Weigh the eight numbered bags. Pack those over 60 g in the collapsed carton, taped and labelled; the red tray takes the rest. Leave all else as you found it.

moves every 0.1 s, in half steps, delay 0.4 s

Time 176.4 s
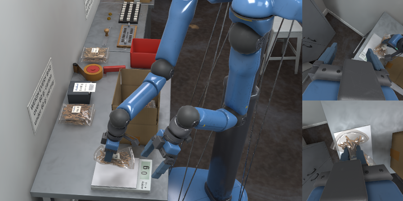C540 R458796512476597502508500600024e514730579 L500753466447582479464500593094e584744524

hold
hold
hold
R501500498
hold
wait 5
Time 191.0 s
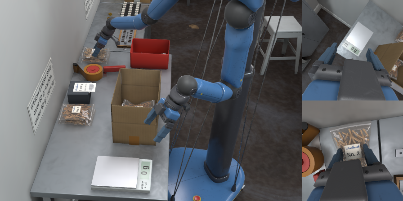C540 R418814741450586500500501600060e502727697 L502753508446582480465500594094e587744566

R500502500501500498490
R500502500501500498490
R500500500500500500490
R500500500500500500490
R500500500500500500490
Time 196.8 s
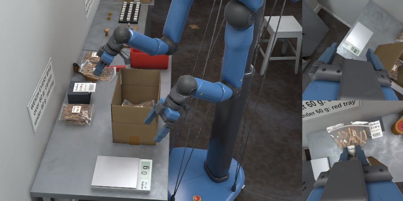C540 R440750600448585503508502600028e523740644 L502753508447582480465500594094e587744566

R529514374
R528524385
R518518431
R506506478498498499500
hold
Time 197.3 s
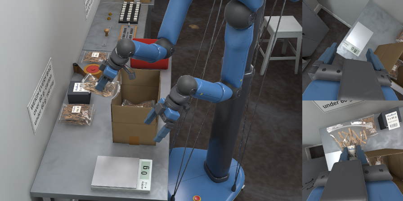C540 R447745565449586504510501600028e517730622 L502753508447582480465500594094e587744566

hold
hold
hold
B501502500
B505511500
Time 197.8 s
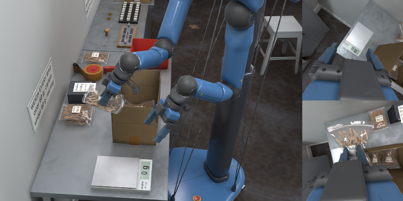C540 R452749549450586504509501600028e517725613 L502753508446582480465500594094e587744566

B511524501
B518537501
B522546502
B525551502
R499502488 B524551502
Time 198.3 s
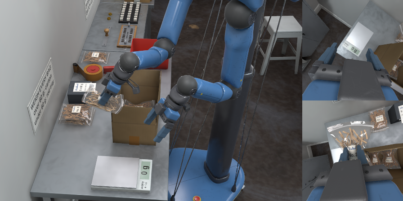C540 R451749548450587503509501600028e517725611 L502753507446582479465500594094e586744564

B522546501
R502496510500500500500 B517536501
B512524501
B505510501
hold
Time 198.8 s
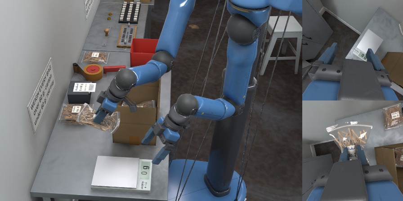C540 R449749518450587504509501600028e514725584 L500754478447582480464500593094e584744537

hold
hold
hold
hold
B500500500
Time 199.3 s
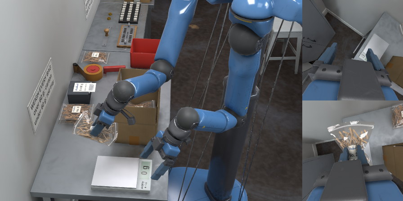C540 R448749505450587504508500600028e513725571 L500754465447582480464500593094e583744524

R507516499
R524556510
R539592515
R547604512500500500500
R547604508
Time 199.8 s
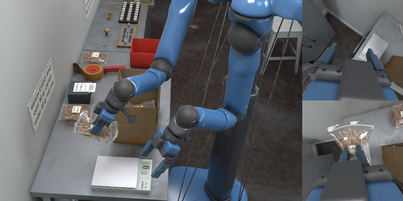C540 R448749506450587504508500600028e513725571 L500753466447582479464500593094e583744525

R544606506
R539608506
R530608506
R520602505
R510586503
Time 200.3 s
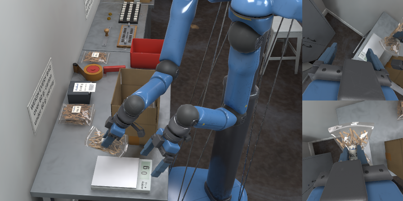C540 R458772509450587504508500600028e520731579 L500753467447582479464500593094e583744525

R504572502
R500566500
R500554500501500498538
R500528500
hold
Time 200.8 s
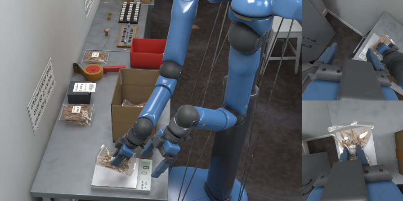C540 R465800510450586504508500600028e523733580 L500753467447582479464500593094e583744525

hold
hold
hold
hold
hold
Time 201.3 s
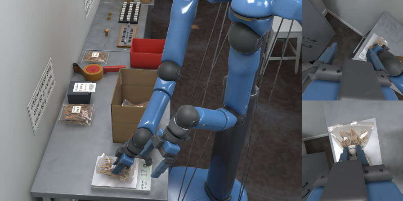C540 R465811510451587505509500600031e522731577 L500753466447582479464500593094e583744525

R501490498
R500468500
R514452503499500493528
R551454509497500470500
R589470515496500445500
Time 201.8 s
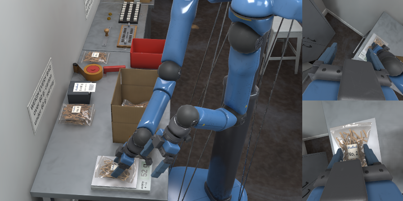C540 R465811510451587504508500600066e522731577 L500753467447582479464500593094e583744525

R612490517496500431500
R605502514496500436500
R559504507496500462500
hold
hold
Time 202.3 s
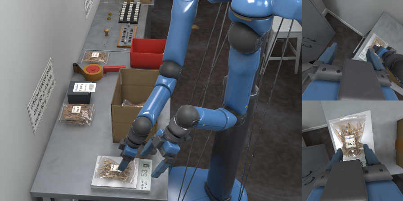C540 R476802512471596502508500600073e524735583 L500753467447582479464500593094e583744525

hold
hold
hold
hold
R444504497502504514500
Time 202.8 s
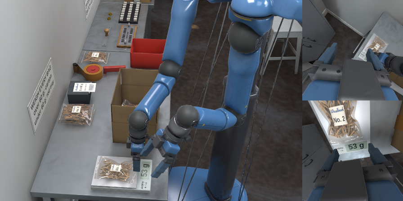C540 R489802514500600500508500600094e523736586 L500753467447582479464500593094e583744525

R386512491504506529500
R372520488505508531500
R386530491504508529500
R431546495502504519500
R474558498501500507460
R497540501499500502460
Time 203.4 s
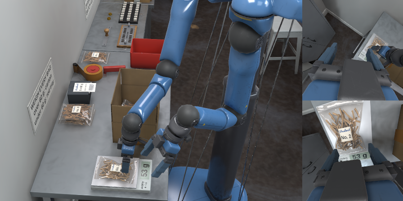C540 R474804512487599502511500599094e520733582 L500753467447582479464500593094e583744525

R502512501499500502490
R502502501499500502490
R500502500500500500490
R500502500500500500490
R500500500500500500490
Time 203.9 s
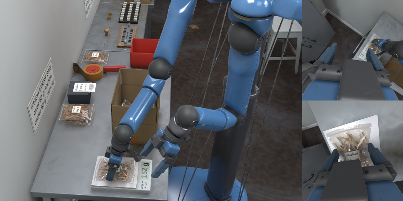C540 R462815511477597504514499599093e512725573 L500753467447582479464500593094e583744525

R502500501500500500490
R502500501500500500490
R502500501500500500490
R500500500500500500490
R500500500500500500490
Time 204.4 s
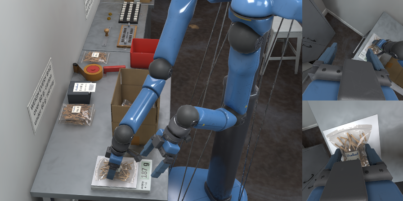C540 R462815511476597504514500599075e512725573 L500753467447582479464500593094e583744525

R500500500500500500490
R500500500501500498490
R500500500501500498490
R499500502500500500490
R499500502500500500490
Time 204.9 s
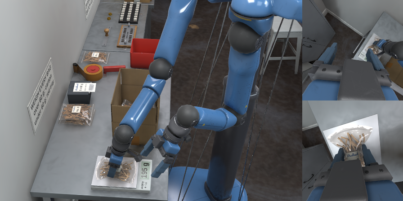C540 R462815511476597504514500599051e512726573 L500753467447582479464500593094e583744525

R500500500500500500490
R500500500500500500490
hold
R500494500
R500464500
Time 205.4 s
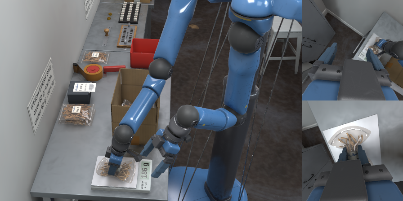C540 R462815511476597504514500599031e512725573 L500753467447582479464500593094e583744525

R500432500
R501416503500500500496
R501418503500500500490
R500450500
R500484500502500501507
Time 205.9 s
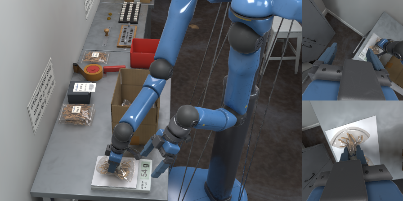C540 R462809511476597504514500599024e513727574 L500753466447582479464500593094e583744525

hold
R499500497500500500500
R500500500
R502500501500500500497
R502498501
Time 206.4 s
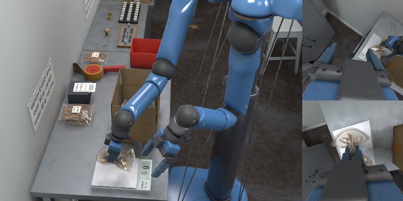C540 R462796512476597504514500599017e515730578 L500753467447582479464500593094e583744525

R500498500
R498500499500500500509
hold
R499498502
R502496505
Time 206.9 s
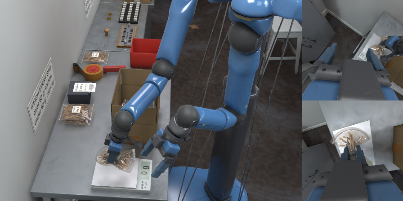C540 R462796511476597504514500599025e515730578 L500753467447582479464500593094e583744525

R503496508
hold
hold
hold
hold
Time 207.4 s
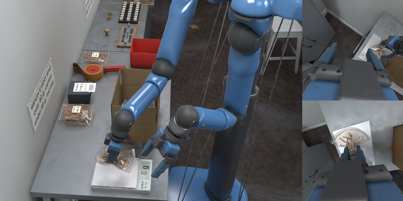C540 R462796512476597504514500599024e515730579 L500753467447582479464500593094e583744525

hold
hold
hold
hold
hold
